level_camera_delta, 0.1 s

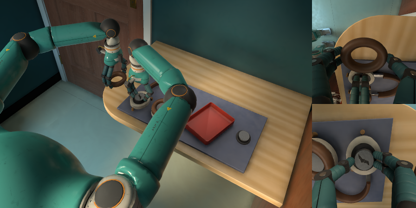R -51 763 773, 0 100 0, -85 0 53, 37, tips 0 -28 145, 12 26 146, -12 27 146. L -154 727 844, 1 100 0, 54 0 84, 87, tips 0 54 145, 12 -50 147, -12 -50 147. Base. Camera 816, 2 72 69, 100 -2 0

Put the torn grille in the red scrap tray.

R503481499500500500485t500507498i500495499m500494499 L500500500500500500485t500463495i500530497m500529497 B500500500
